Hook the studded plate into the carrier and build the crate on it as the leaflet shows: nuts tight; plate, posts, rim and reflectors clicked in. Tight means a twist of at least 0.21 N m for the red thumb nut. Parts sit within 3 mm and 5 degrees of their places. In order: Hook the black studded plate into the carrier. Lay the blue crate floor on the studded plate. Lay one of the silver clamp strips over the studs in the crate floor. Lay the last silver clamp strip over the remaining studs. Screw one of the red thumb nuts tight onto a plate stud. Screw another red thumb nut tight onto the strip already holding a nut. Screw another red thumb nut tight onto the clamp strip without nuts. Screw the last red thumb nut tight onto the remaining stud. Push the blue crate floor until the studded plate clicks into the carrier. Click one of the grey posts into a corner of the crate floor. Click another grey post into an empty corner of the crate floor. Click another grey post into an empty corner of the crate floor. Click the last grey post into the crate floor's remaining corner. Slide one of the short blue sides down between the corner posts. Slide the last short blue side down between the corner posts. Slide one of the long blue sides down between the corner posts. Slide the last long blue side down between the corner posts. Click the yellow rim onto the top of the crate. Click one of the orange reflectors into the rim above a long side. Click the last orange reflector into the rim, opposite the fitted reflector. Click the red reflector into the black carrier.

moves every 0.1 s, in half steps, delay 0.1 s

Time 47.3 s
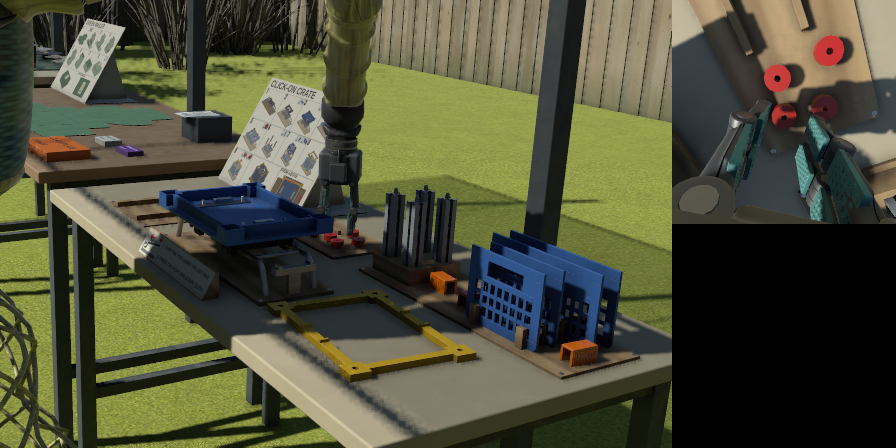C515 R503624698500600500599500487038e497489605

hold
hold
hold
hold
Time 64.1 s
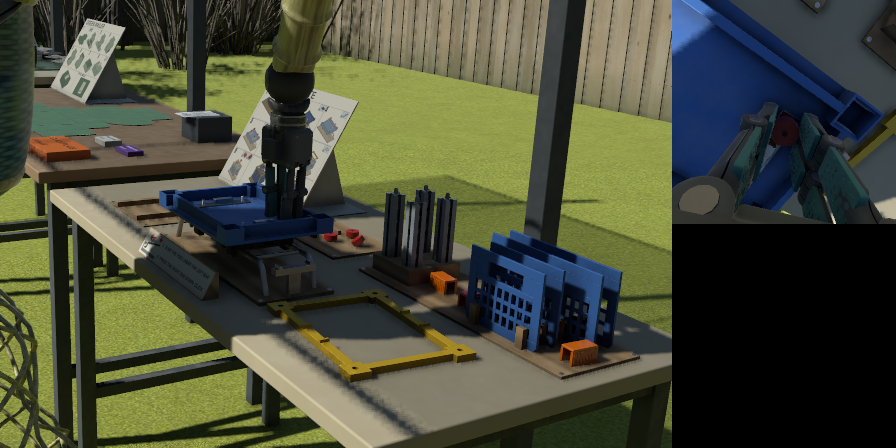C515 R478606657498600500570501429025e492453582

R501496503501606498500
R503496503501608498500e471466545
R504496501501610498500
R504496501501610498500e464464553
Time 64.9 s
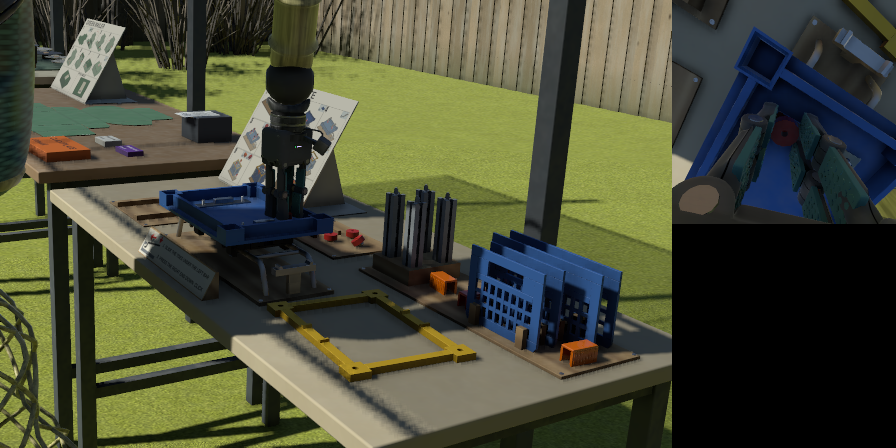C515 R478606658498600501425499433025e479440602

hold
hold
R500500500500500500500
hold
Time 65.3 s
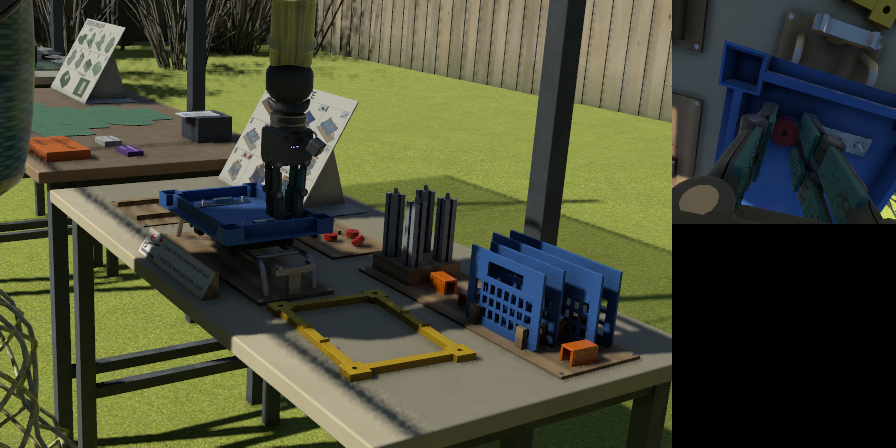C515 R478606658498600501415499447025e477439605

hold
hold
hold
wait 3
R500498500499454497510
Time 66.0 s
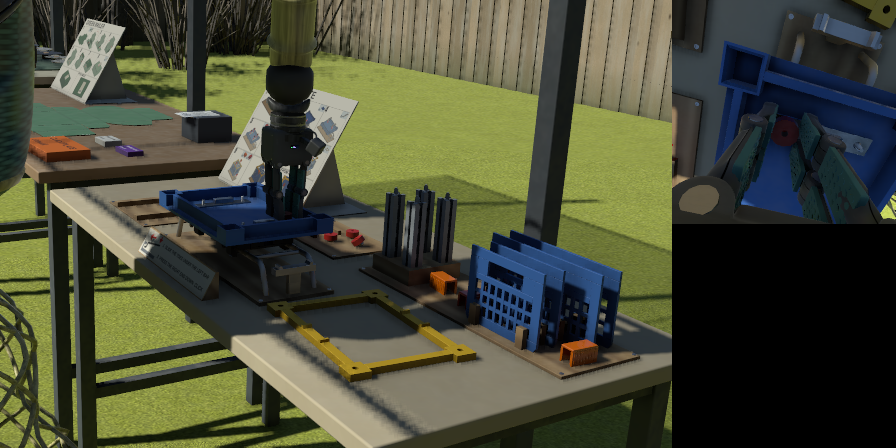C515 R478606658498600501415499447025e477439605

R501496498499410497506e532520452
R503496499500396500500
R501498498499396502500e541536440
R500500500500396500500e533534448
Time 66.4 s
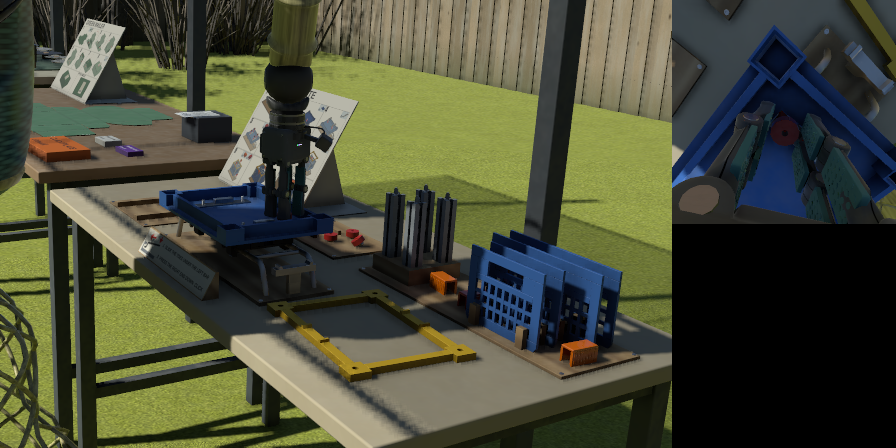C515 R478605657499600500454500411031e482442597

R497500501500394500500e529532455
R497500501498394499500e525532460
R500500500500396500500
R500502500500396500500e520528467
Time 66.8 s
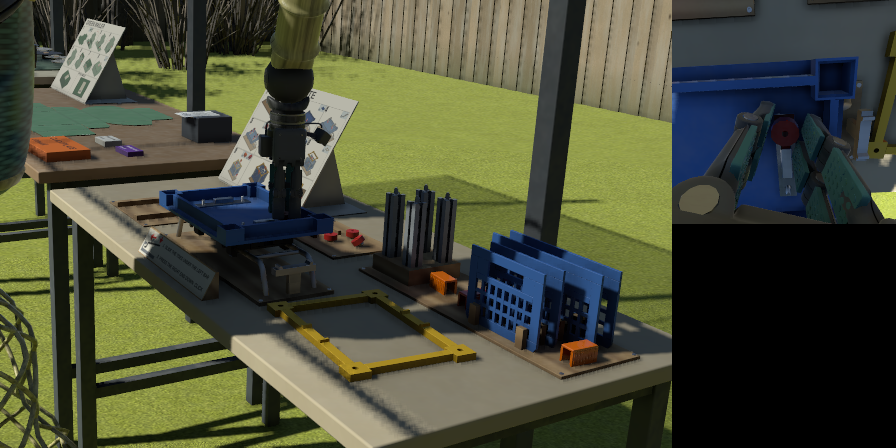C515 R478605658499600500532500405031e489449587

R499500502500396500500
R497500501498396499500e516524474
R499500502498396499500
R500500500499394502500e513522477
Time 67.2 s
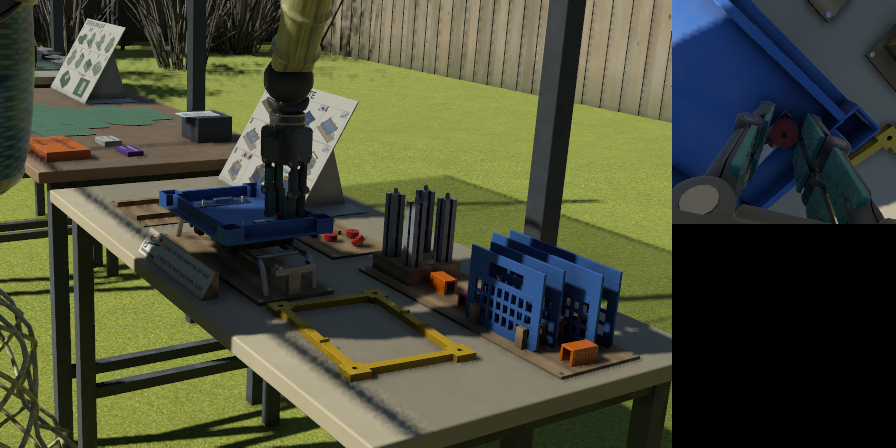C515 R478605658500600500590500456031e493455580

R498500499499396502500e513522477
R498500499500398500500e511520481
R499500502500398500500
R499500502500400500500e507516486
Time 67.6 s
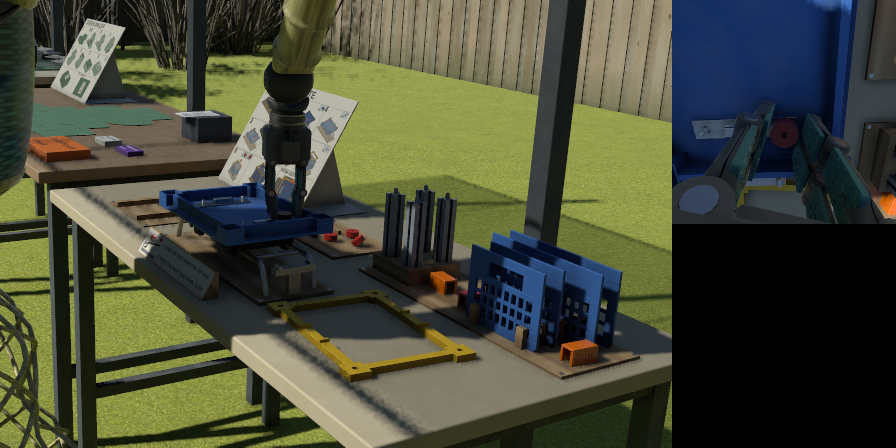C515 R478605657499600500594501533031e496460576

R499500502500400500500
R500500500500400500500e507516486
R500500500498402499500
R498500499498402499500e507514487
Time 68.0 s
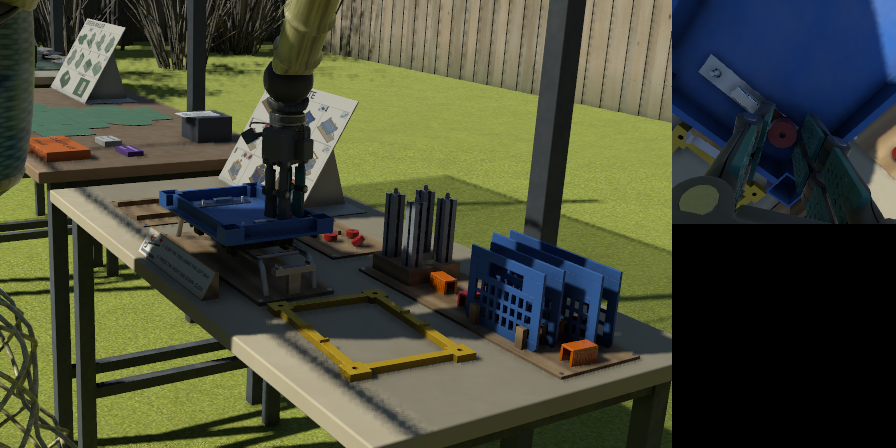C515 R478605658499600500545500589031e497463573

R497500501500400500500
R500500500499400502500e505512487
R500500500500400500500
R500500500500400500500e504512489
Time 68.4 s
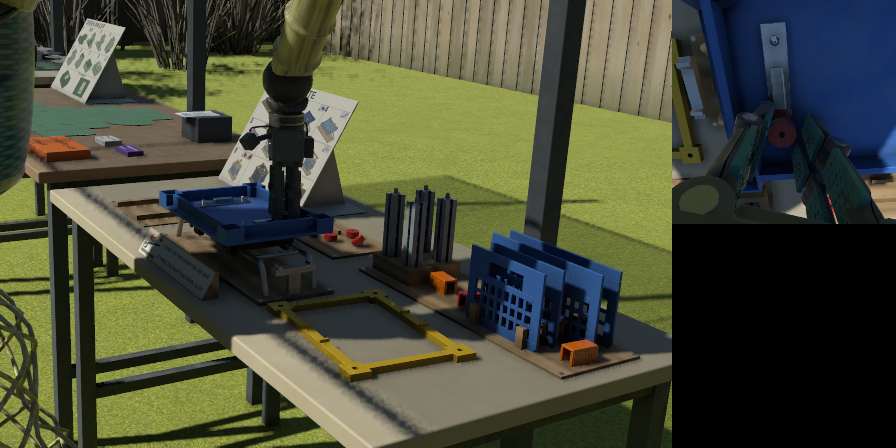C515 R478605658499600500472500596031e498465571

R499498502500400500500
R500500500500400500500e505514493
R500500500498400499500e505512491
R500500500498416499500
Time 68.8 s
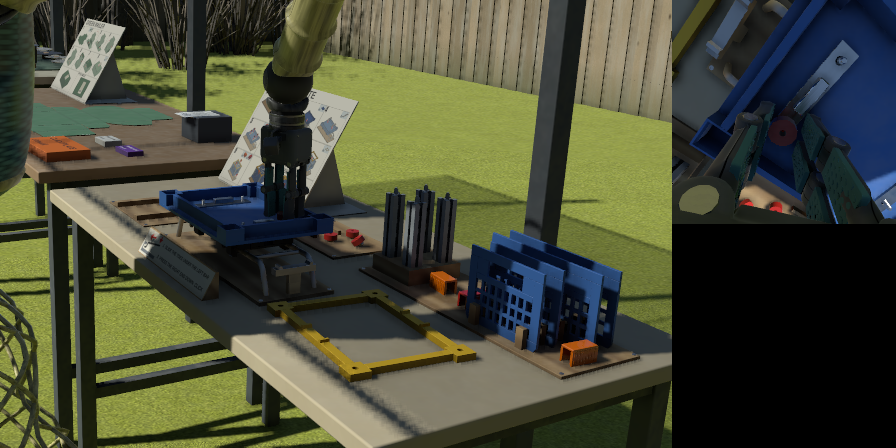C515 R478605658500600501413499550031e499467569

R498500499499456502500
R497498501499488502500
hold
R500500500
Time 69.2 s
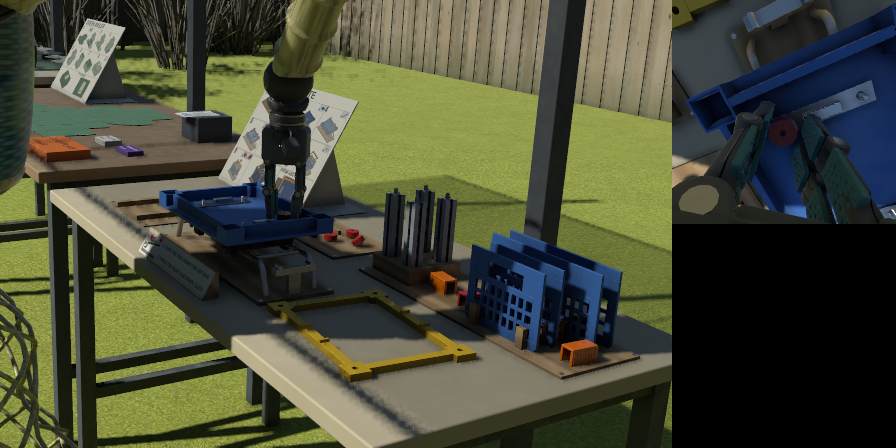C515 R478605657499600500401499513031e500468568

R500500500501516498488
R500500500501554498500e500498500
R500500500502588501500
R497500501502600501500e497496508
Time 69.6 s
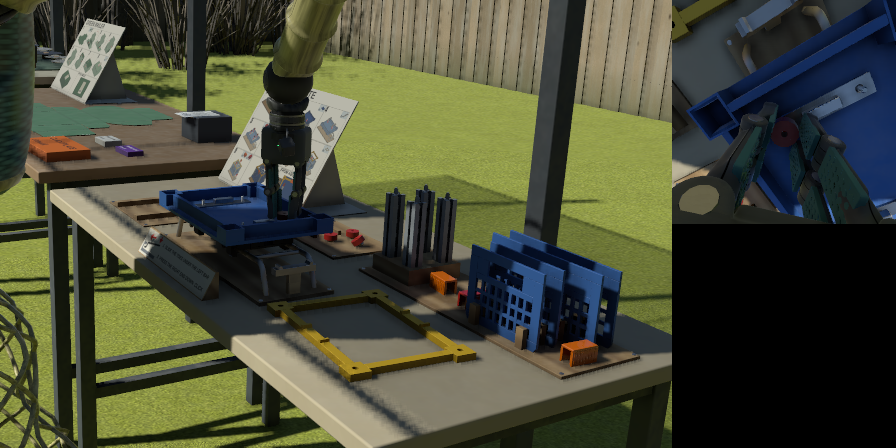C515 R479605657500600500405500531024e499468568

R497500501500600500500
R497500501500600500494e497492509
R497500501500602500500
R497500501502600501500e495490509
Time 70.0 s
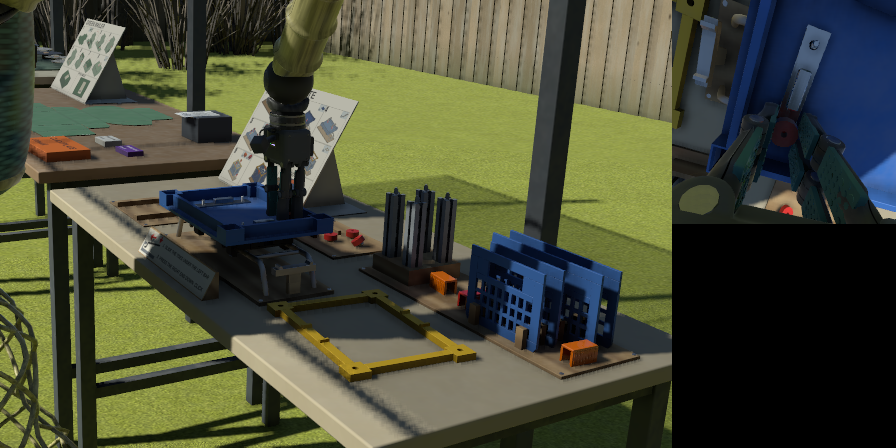C515 R479605657500600500452500588023e499466570

R497498501501600498500e495490507
R497498501501600498500
R499498502502600501500e494486511
R499498502502600501500e497492509
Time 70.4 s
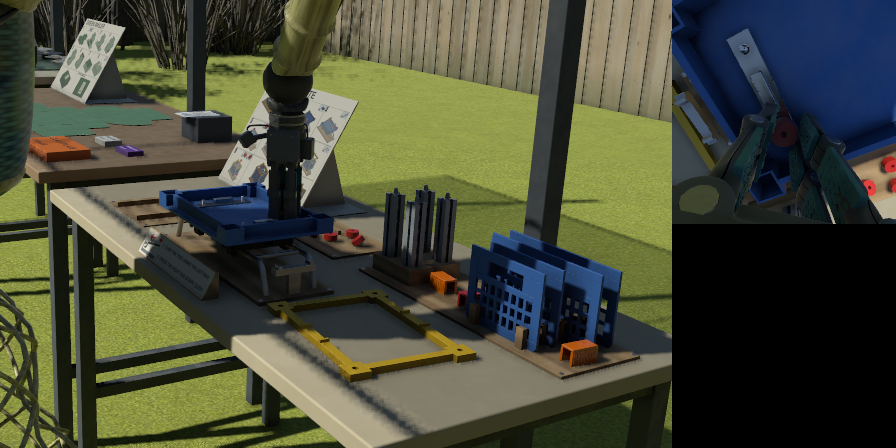C515 R479605657500600500526500597023e497463572

R499498502500600500500
R499498502501600498500e493486513
R499498502501600498500
R499498502503602499500e491484514
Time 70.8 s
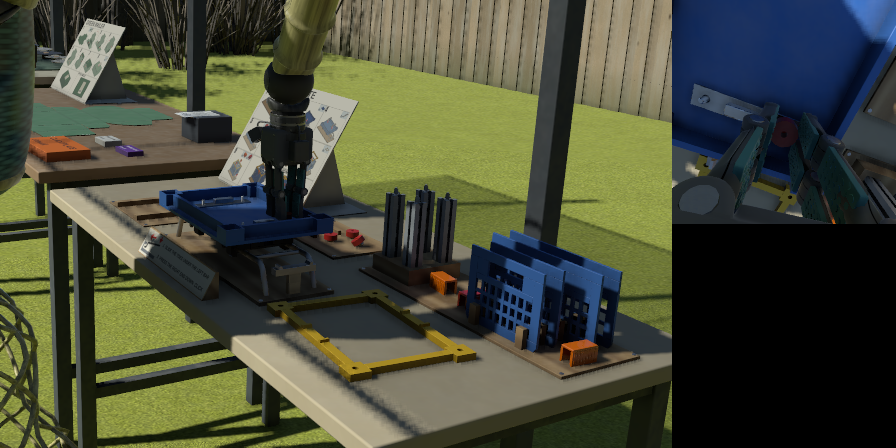C515 R478606657499600500585501552023e496461575

R499498502503604499500
R499498502501604498500e491482520
R499498502500604500500
R499498502500604500500e487478523
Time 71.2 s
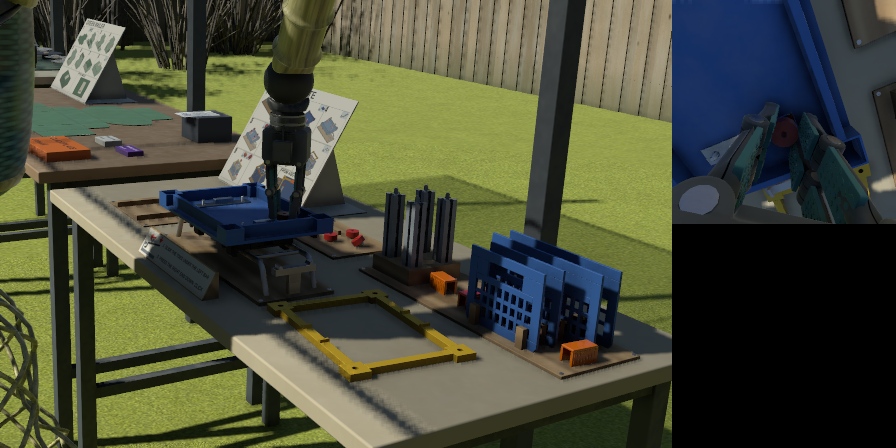C515 R478606657499600500597501476023e494457578

R499496502501606498500
R499496502501606498500e482474526
R499496502501606498500
R499496502501604498500e480472533
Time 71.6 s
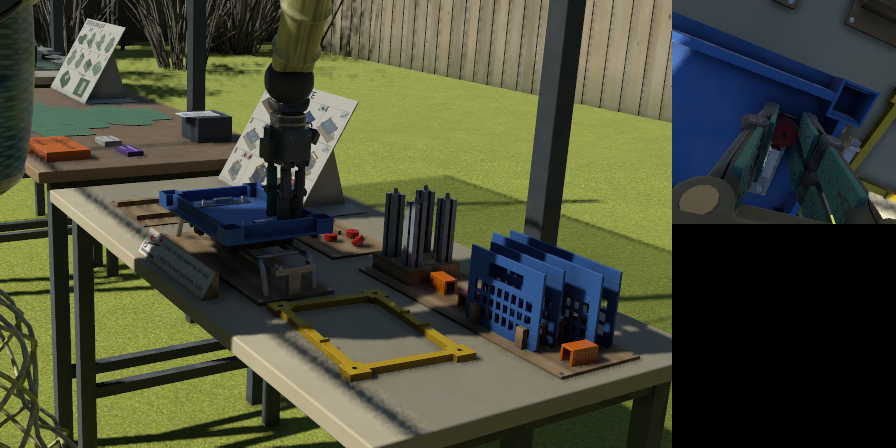C515 R478606657499600500551500414023e491452584

R499496502501604498500
R499496502501606498500
R500496500501606498500e467464545
R500494500501604498500
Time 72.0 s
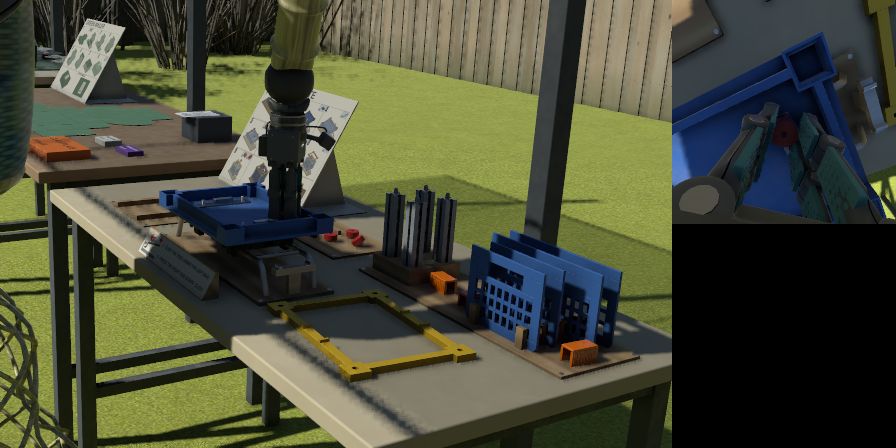C515 R478606657499600500474500404023e485445593

R502494501503604499500e460464554
R502494501501578498500
R501494503501534498500
hold
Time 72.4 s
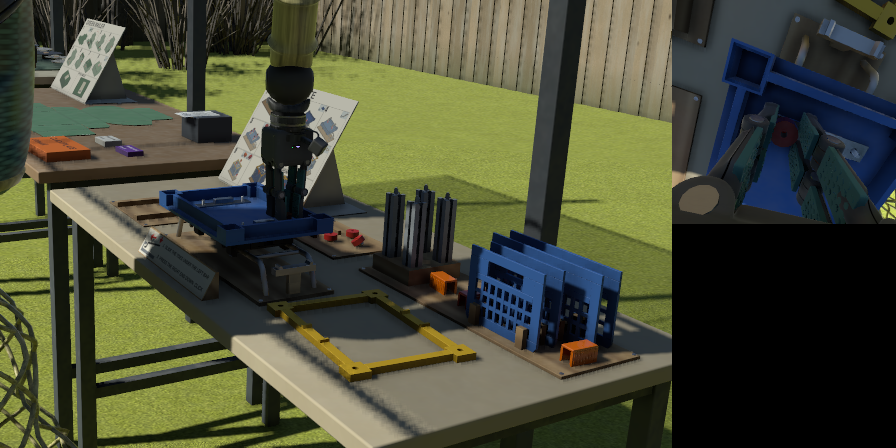C515 R478606657499600500417499445023e478440603

R502494501
R500500500500500500500
hold
hold
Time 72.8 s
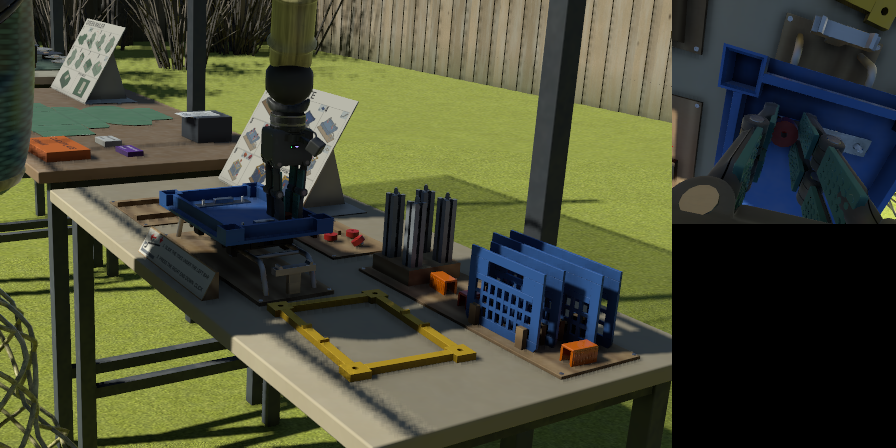C515 R478606657499600500415499448023e478439604

hold
hold
R500498500500500500510
R502496501500500500507
hold
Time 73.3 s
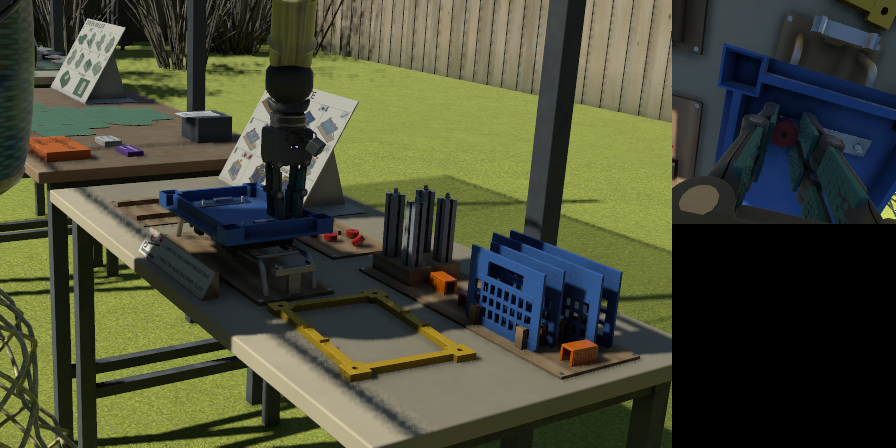C515 R478606657499600500415499448024e478439604

hold
R500500500500478500500
R500500500500436500500e525518466
R498500499500406500500e536530447
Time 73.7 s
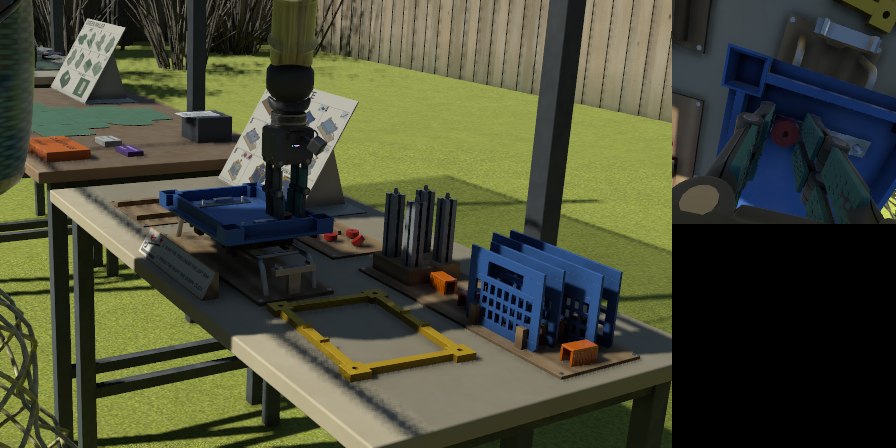C515 R478606658499600500418499442030e478439602

R498502499500396500500e537534443
R500500500500396500500e533534448
R499500502498394499500e531532454
R499500502498394499500
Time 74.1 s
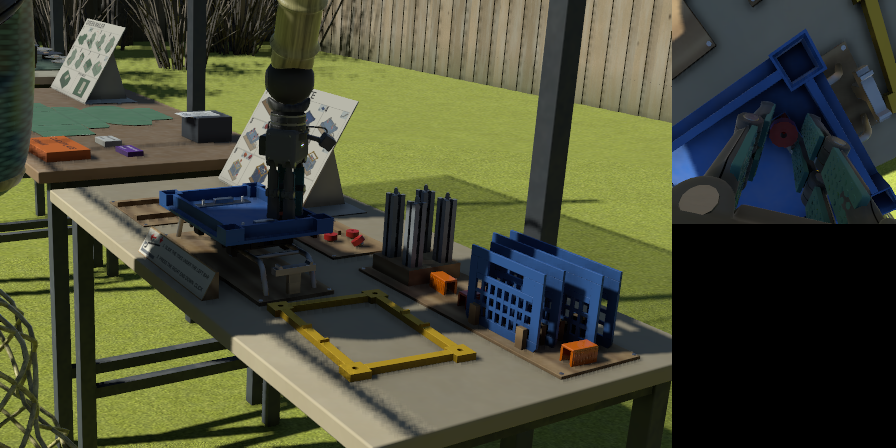C515 R479606657499600501480500402030e486446591

R498502499500396500500e522530463
R498500499500394500500
R500500500499394502500e518526468
R499500502499394502500e519528471
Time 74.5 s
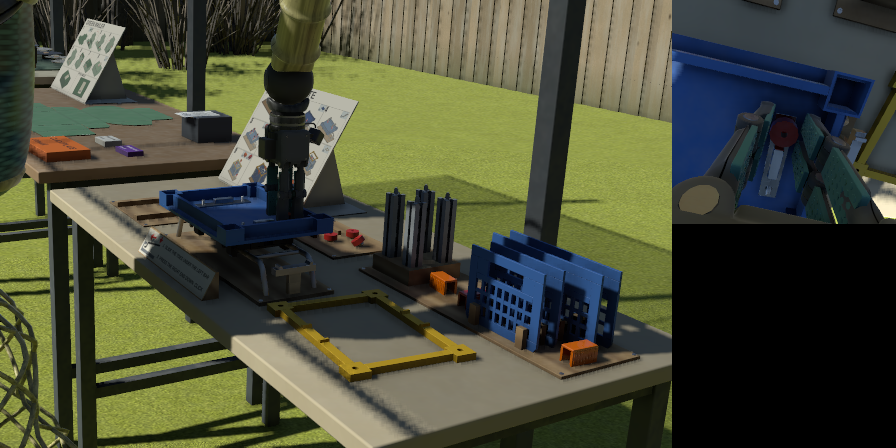C515 R478606657500600500556501417030e491452583

R499500502500396500500e515524476
R500500500500396500500e512520479
R498500499498396499500e511520481
R497500501500400500500
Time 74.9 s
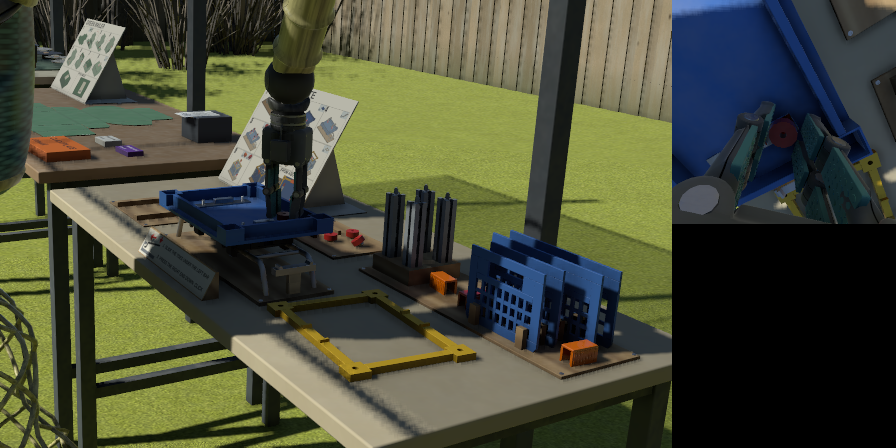C515 R479606657499600500599501483030e495458578

R499500502500400500500e508516484
R500500500500400500500
R498500499500400500500e507516486
R500500500500398500500
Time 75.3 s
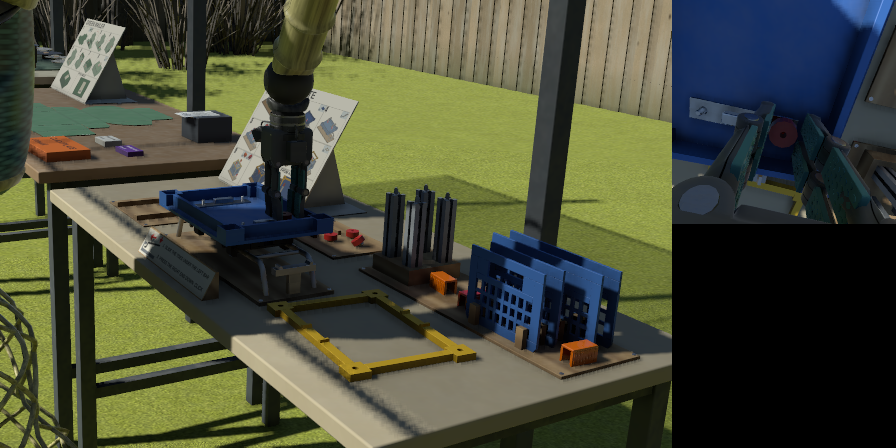C515 R479606657499600500583500556030e496461574

R500500500498398499500e507514487
R499498502498400499500
R497500501500400500500e504512489
R500500500500400500500
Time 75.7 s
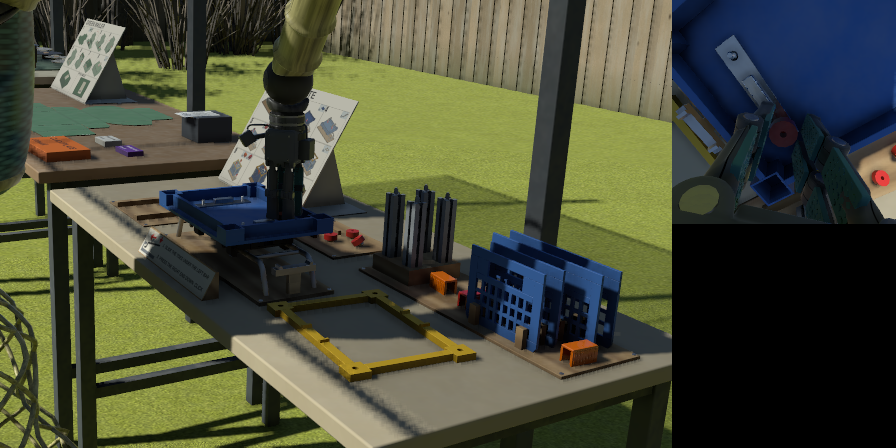C515 R479606657500600500521500598030e498464572

R500500500499400502500e506514489
R500500500499400502500e507514487
R500500500500400500500e503510491
R499498502500400500500e503510492
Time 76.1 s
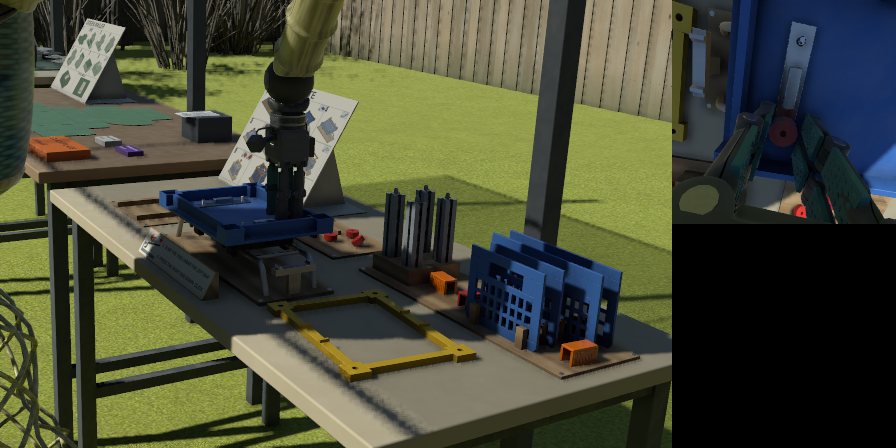C515 R479606657499600500447499585030e499467569

R497498501500400500500
R498500499500400500500e503508492
R500502500500426500500
R500500500500468500500
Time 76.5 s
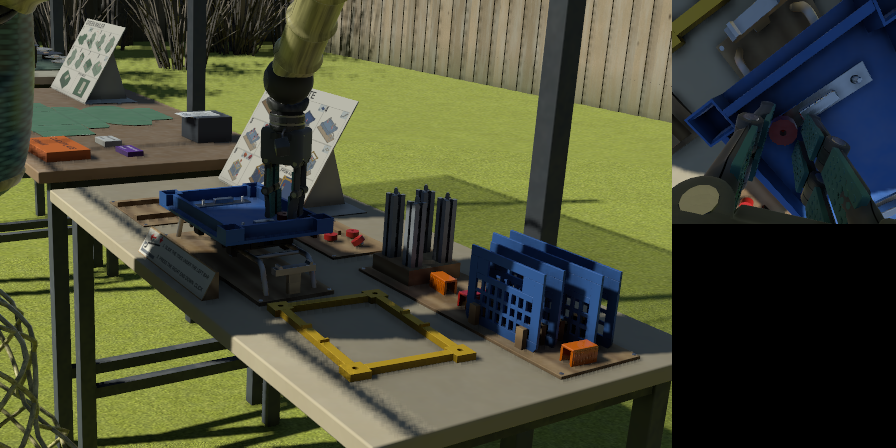C515 R478605658499600501403499524030e499468568

hold
hold
R500500500500508500489
R500500500500542500500e499498502
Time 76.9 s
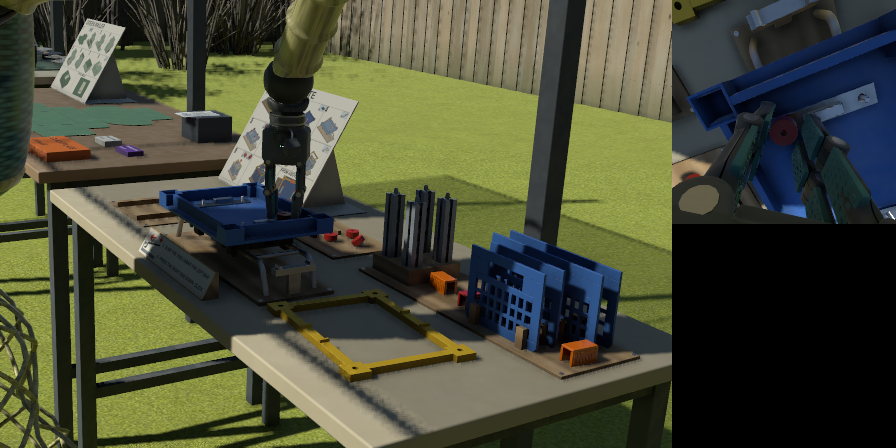C515 R478605657499600501401499510030e500468568

R500500500500580500500e499496504
R499500502500598500500e498492506
R499500502500600500500e497494508
R499500502501600498494e497492508
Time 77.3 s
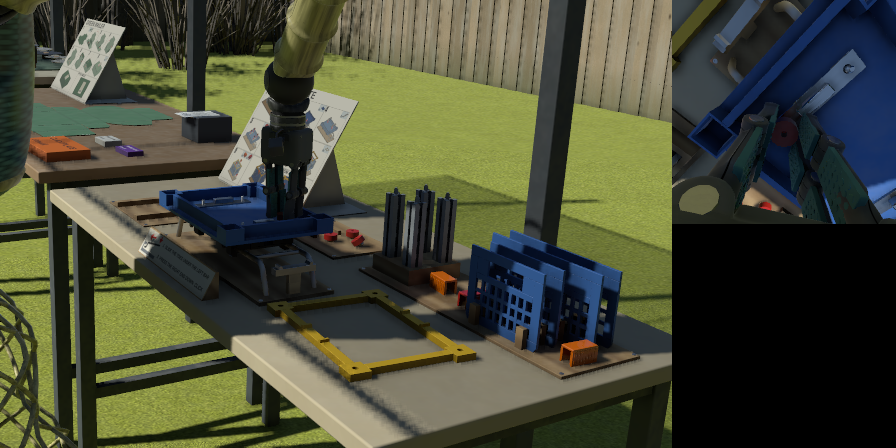C515 R479605657499600501418499557023e499468568

R499500502501600498500
R499500502500602500500e496490511
R499500502500600500500e497492508
R499500502501600498500
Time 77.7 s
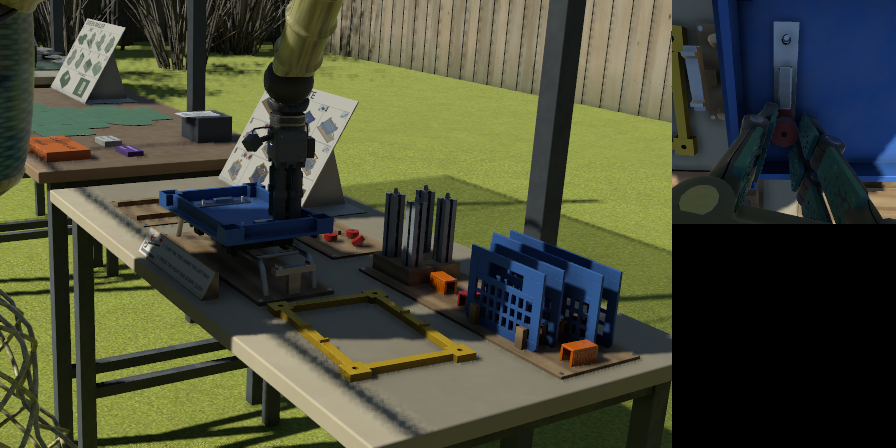C515 R479606657499600500481500598023e498466570

R499500502501600498500e496488511
R499498502501600498500
R499498502502600501500e494488511
R499498502502602501500e494488511
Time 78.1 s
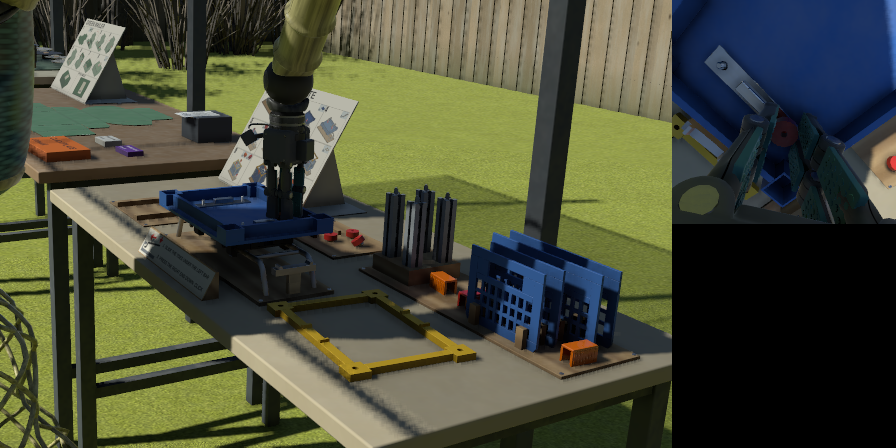C515 R479606657500600500553500585023e497463573

R499498502501602498500e494488511
R499498502501600498500
R499498502501600498500e490480516
R499498502501600498500
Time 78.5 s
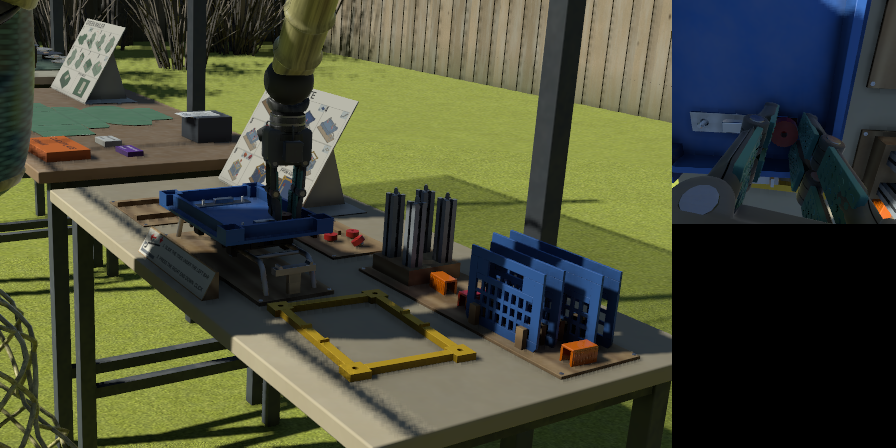C515 R479606657499600500597501524023e496460576

R499498502501600498500e489478517
R499498502501602498500
R499498502501604498500e488478521
R499498502501604498500
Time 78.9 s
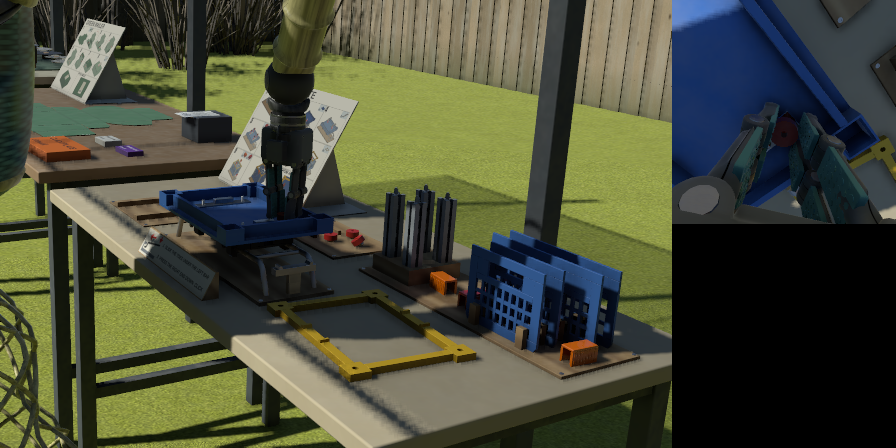C515 R478606657499600500586501450023e494456580

R500498500501604498500e484474526
R500496500501606498500
R500496500501606498500e477470534
R502496501501606498500
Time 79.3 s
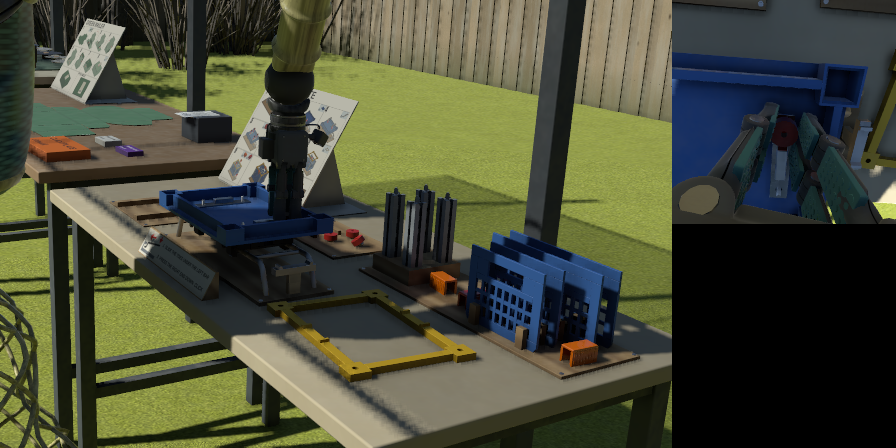C515 R478606657499600500524500403023e490451585

R502496501501606498500e473468541
R502496501501606498500
R502496501501606498500e464464553
R502494501501596498500
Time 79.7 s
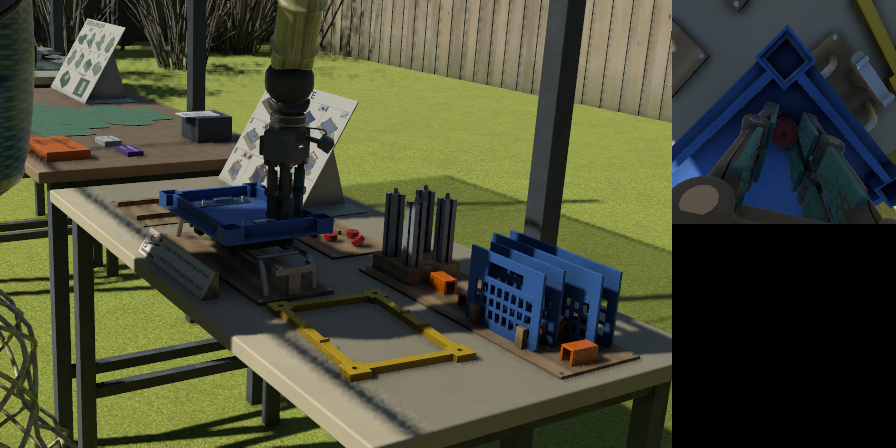C515 R478606657499600500447500415023e484445594

R502494501501556498500
hold
hold
R500500500500500500500
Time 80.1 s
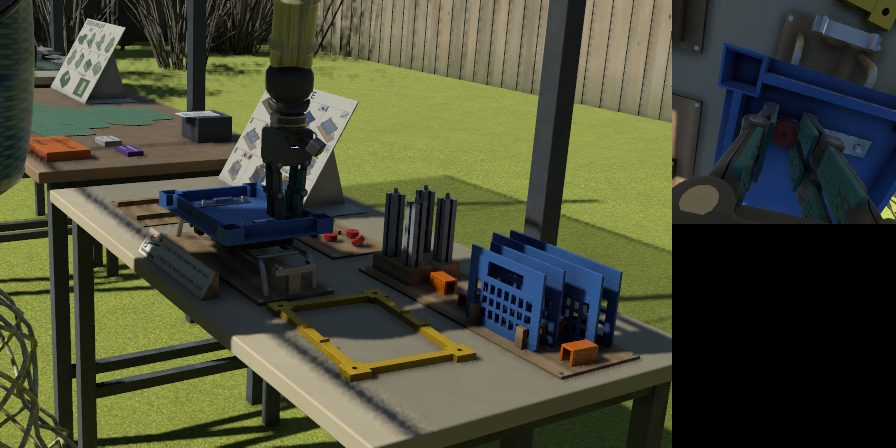C515 R478606657499600500415499447023e480441601

hold
hold
hold
hold
R500498500500454500510e515512476
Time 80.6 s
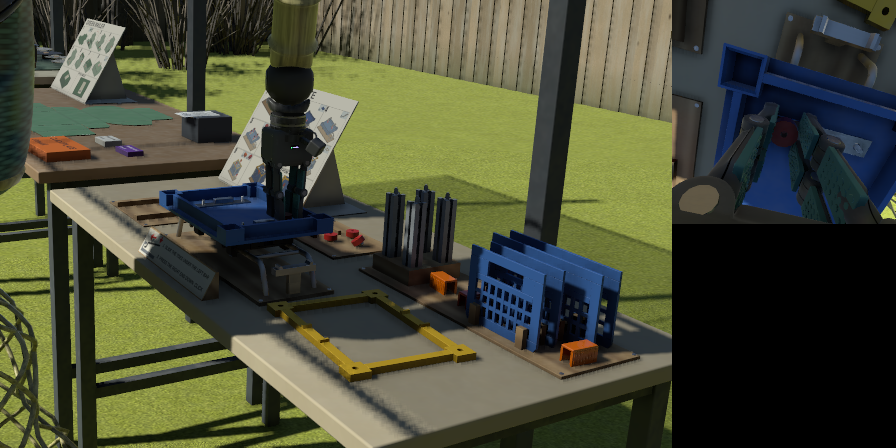C515 R478606657499600501415499447023e480440601

R502496501498410499507e533524450
R500496500500396500500e538532441
R500500500500394500500e534534446
R497502501500394500500
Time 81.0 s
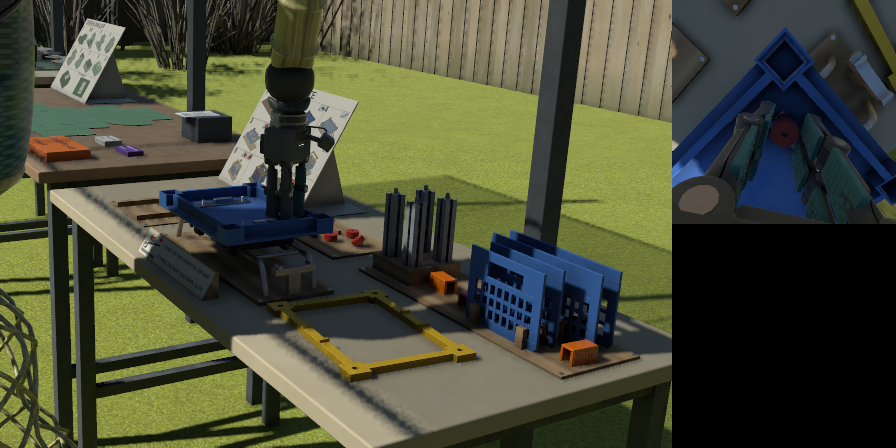C515 R479605657499600500463500407030e485445593

R499500502498394499500e525530460
R498500499498394499500
R500500500499394502500e520528467
R499500502499394502500e518528466
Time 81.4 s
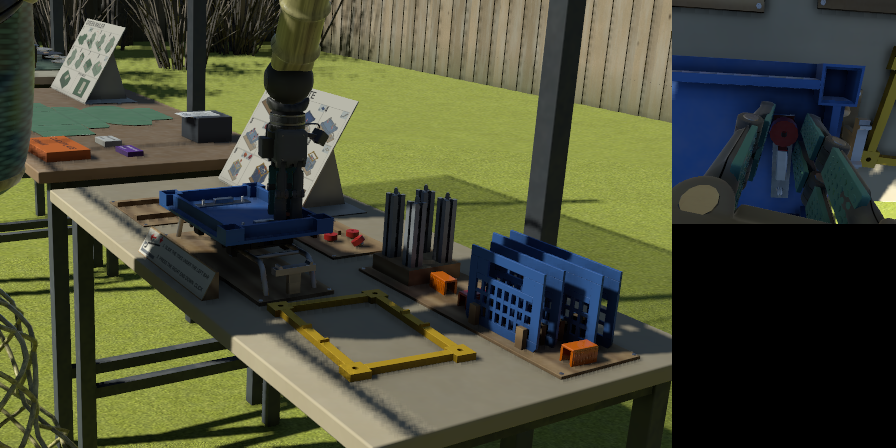C515 R478605657499600500542500409030e491451585

R500500500500396500500e515524471
R498500499500396500500e513522477
R497500501500398500500e511520481
R498502499498400499500e511520483
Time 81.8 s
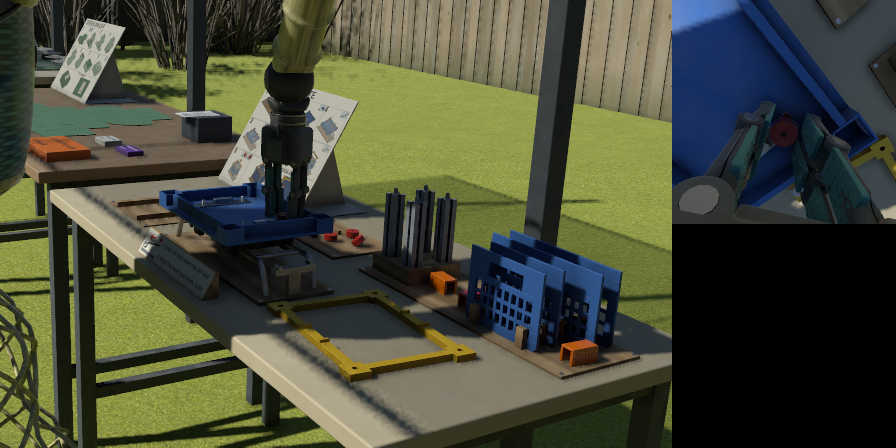C515 R478605657499600500594501466030e494457578

R499500502500398500500
R500498500500398500500e508514484
R500500500500400500500
R499500502500400500500e507516487
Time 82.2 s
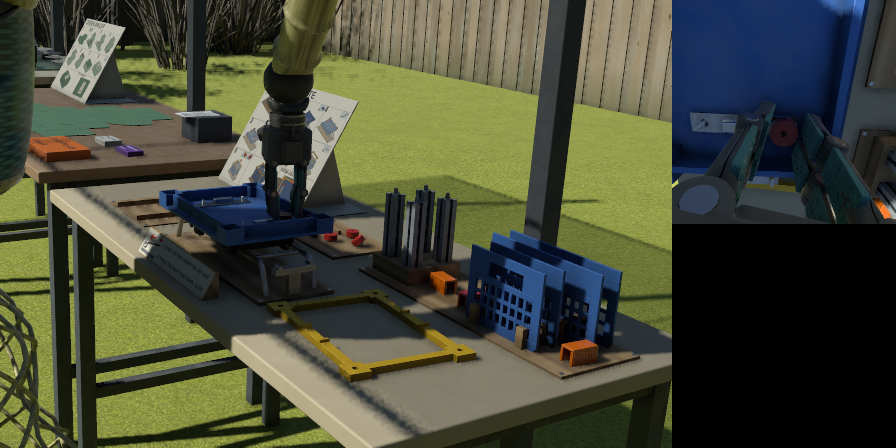C515 R478605657500600500591500541030e496461575

R499500502498400499500e507518486
R500500500498400499500
R498500499500398500500e506512489
R497500501499398502500
